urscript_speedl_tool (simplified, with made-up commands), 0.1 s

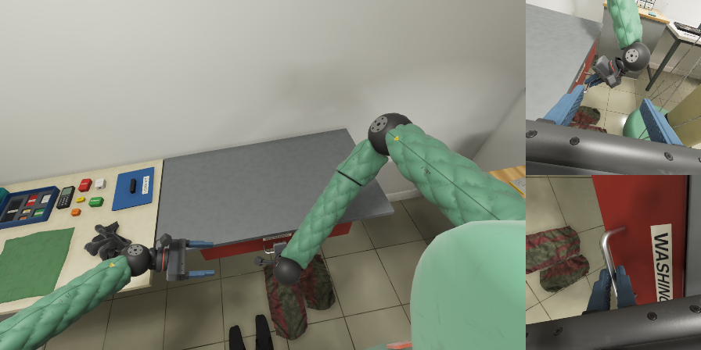R -9 980 458, -11 74 66, -12 -67 73, 10. L -221 776 345, 91 38 16, 17 0 -99, 81. Base. Camera 1645, -6 75 65, 100 7 0

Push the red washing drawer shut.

right: speedl(in_tool([0.000, 0.000, 0.000, 0.00, 0.00, 0.00]), a=5)
right: rq_move(195)
left: speedl(in_tool([0.000, 0.000, 0.000, 0.00, 0.00, 0.00]), a=5)
left: rq_move(68)
set_base([0.000, 0.000, 0.00])
